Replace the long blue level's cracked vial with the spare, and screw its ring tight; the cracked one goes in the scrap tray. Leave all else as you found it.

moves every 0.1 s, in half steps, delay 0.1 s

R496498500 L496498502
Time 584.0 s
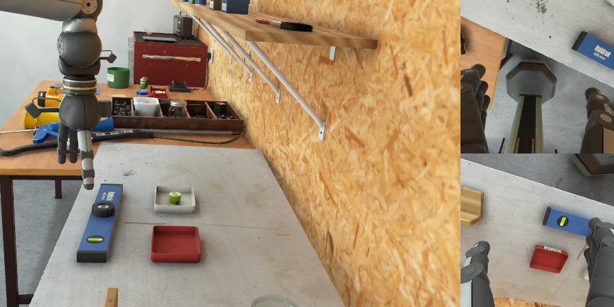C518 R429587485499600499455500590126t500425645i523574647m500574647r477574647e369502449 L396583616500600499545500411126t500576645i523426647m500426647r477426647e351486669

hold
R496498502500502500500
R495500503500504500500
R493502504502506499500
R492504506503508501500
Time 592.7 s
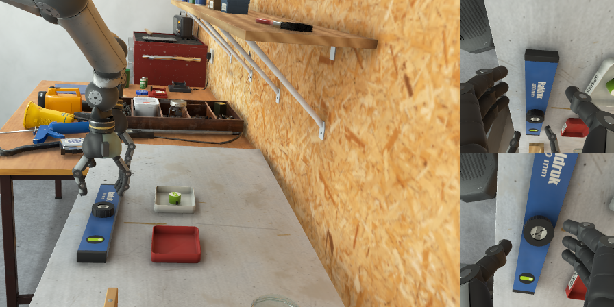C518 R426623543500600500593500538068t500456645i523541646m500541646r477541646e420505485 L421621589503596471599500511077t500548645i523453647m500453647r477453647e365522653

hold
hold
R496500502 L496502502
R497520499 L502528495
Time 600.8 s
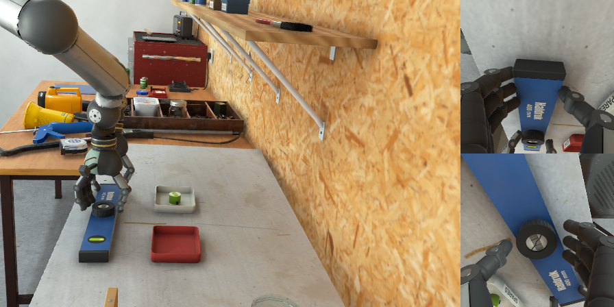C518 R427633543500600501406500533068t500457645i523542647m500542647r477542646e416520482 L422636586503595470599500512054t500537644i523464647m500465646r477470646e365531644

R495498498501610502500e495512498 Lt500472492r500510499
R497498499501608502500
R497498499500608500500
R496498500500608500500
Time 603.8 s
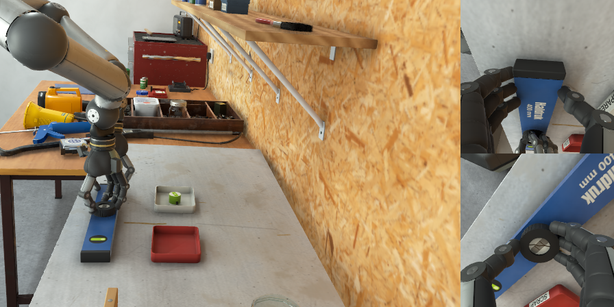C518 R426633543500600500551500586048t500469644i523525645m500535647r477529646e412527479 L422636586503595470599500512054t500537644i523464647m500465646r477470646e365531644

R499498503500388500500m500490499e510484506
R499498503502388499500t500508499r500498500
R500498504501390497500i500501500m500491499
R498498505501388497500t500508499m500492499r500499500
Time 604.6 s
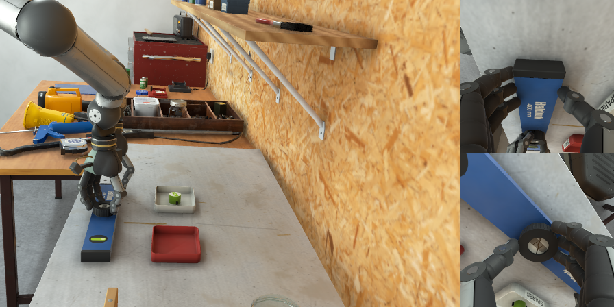C518 R427633543500600500409500542049t500467645i523527646m500534647r477528646e415521482 L422636586503595470599500512053t500537644i523464647m500465646r477471646e365531644

R495498507502388499500r500499500e512484514
R495498507502388499500t500509498m500493499r500498500
R495498507500386500500t500510498i500499500
R494498505500388500500t500511498m500492499r500497500
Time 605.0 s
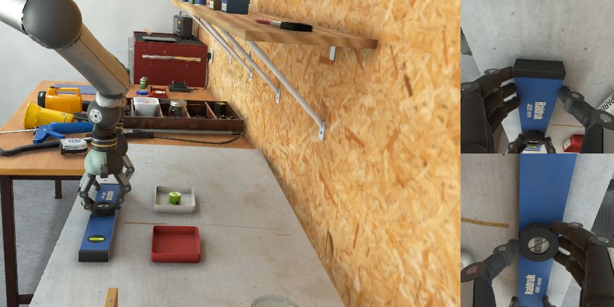C518 R427633543500600500412500452049t500468645i523527646m500535647r477528646e418517484 L422636586503595470599500511053t500537644i523464647m500465646r477470646e365531644

R494498505500388500500t500510498m500491499
R494498505500388500500t500509498
R493498504500386500500t500508498e511482517
R492498502501388497500t500507499m500491499r500497500e512478519
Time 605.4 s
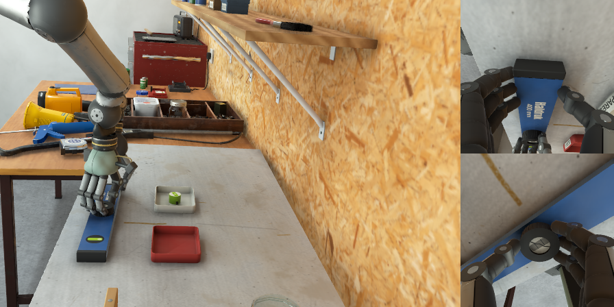C518 R427633544499600500467499406049t500469645i523527646m500535647r477529646e419515486 L422636586503595470599500511053t500537644i523464647m500465646r477470646e365531644

R492498502501388497500t500506499e510480515
R494498501500388500500r500498500
R493498499500396500500i500501500
R496498500500432500500t500505499
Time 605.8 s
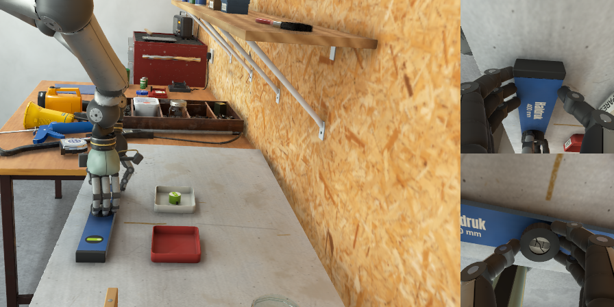C518 R426632544500600500547500412049t500469645i523526646m500535647r477529646e421511488 L421636586503595470599500510053t500537644i523464647m500465646r477470646e365531644

Rm500492499
hold
hold
R498498501500504500500t500502500m500496500r500499500
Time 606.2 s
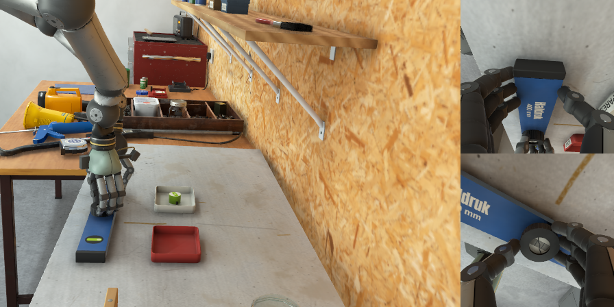C518 R426632543499600500563500423049t500469645i523527646m500535647r477529646e421510489 L422636586503595470599500510053t500537644i523464647m500465646r477470646e365531644

R499498503500506500500t500499500m500499500r500499500
R499498503500506500500m500501500r500501500
R498500501500508500500t500499500i500501500
R498500501500514500500t500499500i500502500m500501500r500501500
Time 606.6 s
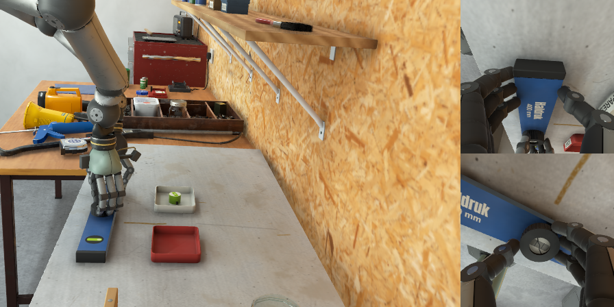C518 R426632544499600500559500420052t500468645i523527646m500537648r477530647e421510489 L422636586503595470599500510053t500537644i523464647m500465646r477470646e365531644

R498498501500526500500t500498500i500503500m500501500r500501500
R498498501500558500500t500495500i500506500m500505500r500505500
R498498501500590500500t500491500i500511500m500509499r500510500
R500498500500604500500t500490500i500511500r500511500
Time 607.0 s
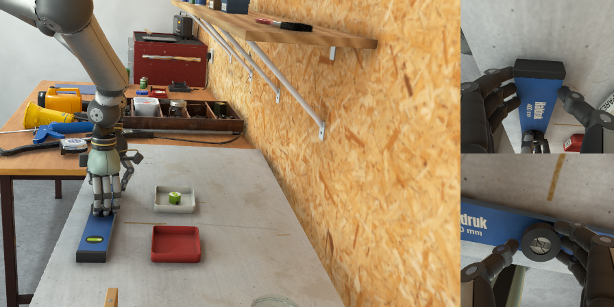C518 R426632544499600500531500405057t500465645i523532646m500540648r477534647e421511488 L422636586503595470599500511053t500537644i523464647m500465646r477470646e365531644

R501498502500608500500m500504499r500507500e495514494 Lt500472493i500520495m500519496r500509499
R501498502500610500500t500496500m500500499
R500498500500608500500i500502500m500498500
R500498500500610500500m500498500
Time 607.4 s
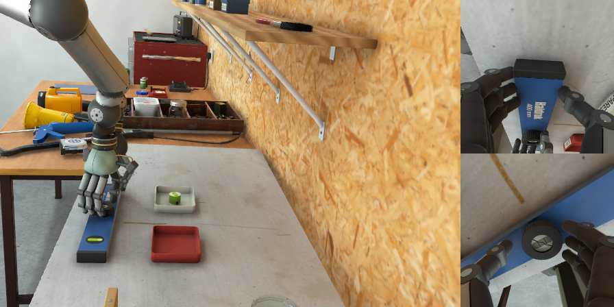C518 R427632544499600500453500412070t500457645i523541646m500545646r477542647e419515486 L422636585503595470599500511053t500537645i523464647m500465647r477470646e365531644

R500498500500606500500m500497500
R499500498500608500500e496510496
R497500499501610502500
R498498501501608502500
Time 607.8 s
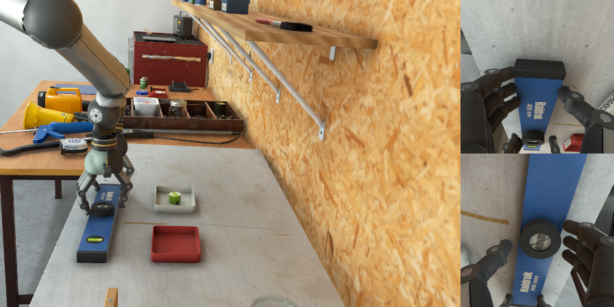C518 R427633544500600501401500483068t500457645i523541646m500542646r477542647e417518483 L422636585503595470599500511053t500537645i523464647m500466647r477471646e365531644

R497498499500608500500
R499498498500608500500
R496498497501608502500
R496498500501608502500e495512498
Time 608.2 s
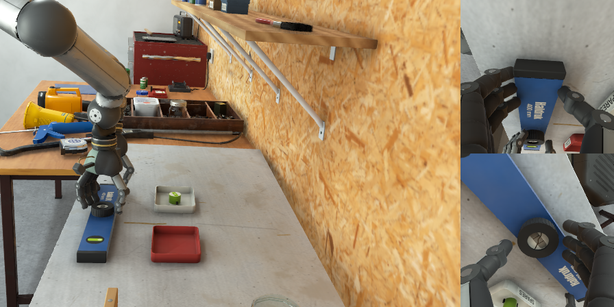C518 R427633543500600501414500551068t500457645i523541646m500542646r477542647e415521482 L422636585503595470599500511053t500537645i523464647m500466647r477471646e365531644

R496498500500610500500
R496498500500608500500
R496498500501608502500
R498498501501608502500e496510500
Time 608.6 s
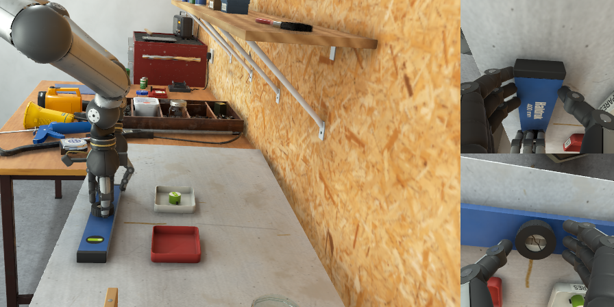C518 R427632543500600500478500598068t500457645i523541646m500542646r477542647e413524480 L422636585503595470599500511053t500537645i523464647m500466647r477471646e365531644

R497498499500610500500
R496498502500608500500
R494498501501608502500
R495498503501608502500
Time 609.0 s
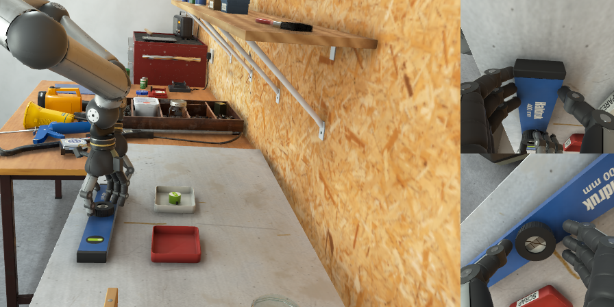C518 R426632543500600500564500577068t500457645i523541646m500542646r477542647e411528479 L422636585503595470599500511053t500537645i523464647m500466647r477471646e365531644

R496498502500602500500e497510504
R496498502500562500500
R496498502500524500500
hold
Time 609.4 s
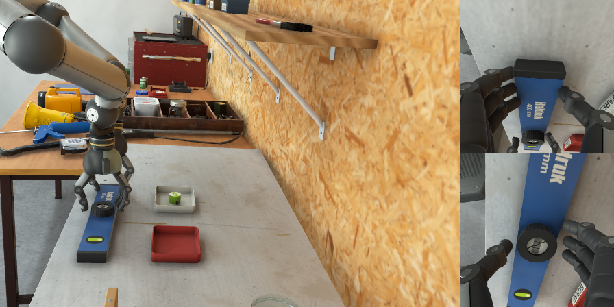C518 R426632543500600500592500538068t500457645i523541646m500542646r477542647e411529479 L422636585503595470599500511053t500537645i523464647m500466647r477471646e365531644

R498498501
Rt500502500i500498500m500498500r500498500
Rt500505500i500495500m500495500r500495500
Rt500509500i500491500m500491500r500492500
Rt500511500i500489500m500489500r500489500
Rt500502500i500499500m500499500r500499500
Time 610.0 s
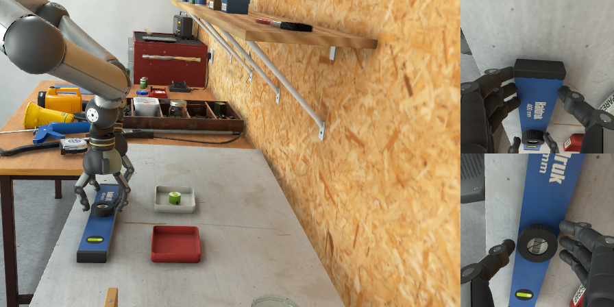C518 R426632543500600500593500538056t500462645i523535646m500536646r477536647e411529479 L422636585503595470599500511053t500537645i523464647m500466647r477471646e365531644

Rt500507499i500497500m500497500r500496500
Rt500511497i500496499m500495499r500495499
Rt500514497i500494499m500493499r500493499
R498498501500492500500t500512497m500493499
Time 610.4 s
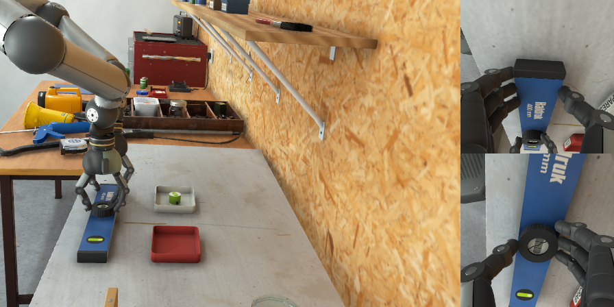C518 R426633543500600500592500538049t500467645i523530646m500534647r477530646e411529479 L422636585504595470599500511053t500537645i523464647m500466647r477471646e365531644

R498498501500454500500t500513497i500495499m500489498r500495499
R497498499499412498500i500496500r500495499
R500498500499392498500
R500498500499388498500e511484508
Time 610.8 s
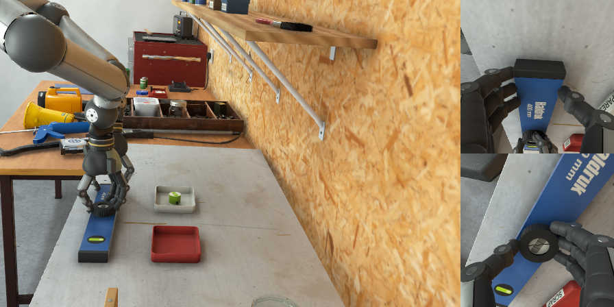C518 R426633543500600500559500581048t500468644i523525645m500534646r477529646e411528479 L422636586504595470599500511053t500537645i523464647m500466647r477471646e365531644

R501498502500390500500t500511498m500489499
R501498502500388500500m500490499r500497500
R502498504499388498500t500510498i500501500
R502498504499388498500t500510498m500491499r500498500
